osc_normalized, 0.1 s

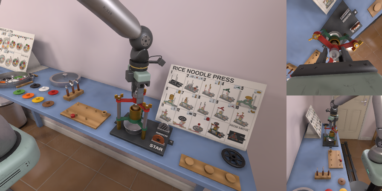R 408 -316 186, 0 0 -100, -66 -75 0, 46. Base. Camera -41 -518 490, 80 31 -51, 41 -91 9

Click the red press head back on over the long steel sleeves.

[-0.004, 0.002, 0.021, 0.000, 0.000, 0.000, 0.17, 0.000, 0.000, 0.000]
